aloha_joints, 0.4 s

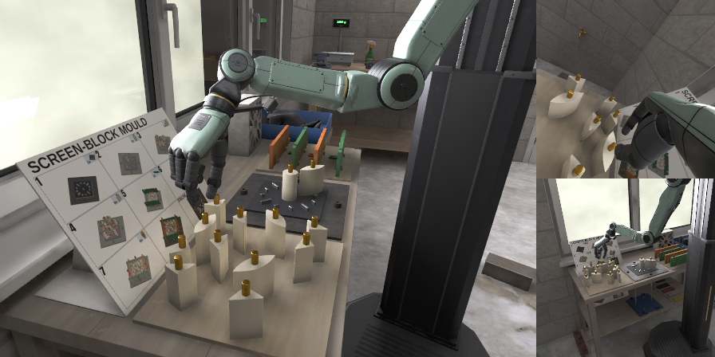R joints 51 20 80 30 -75 -50, 537 -390 153, 3 0 -100, 100 -4 3, 9, tips 20 36 148, 21 77 150, 8 52 90, -13 48 79. Torso joints 765. Base. Camera 1012 54 466, -78 -48 -40, -53 84 2
[0.895, 0.357, 1.400, 0.518, -1.311, -0.877, 0.08, 0.020, 0.036, 0.148, 0.021, 0.077, 0.150, 0.008, 0.052, 0.090, -0.013, 0.048, 0.079, 0.765, 0.000, 0.000, 0.000]

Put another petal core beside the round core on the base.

[0.895, 0.352, 1.298, 0.532, -1.213, -0.938, 0.05, 0.020, 0.039, 0.148, 0.021, 0.073, 0.150, 0.008, 0.051, 0.089, -0.013, 0.048, 0.079, 0.765, 0.000, 0.000, 0.000]
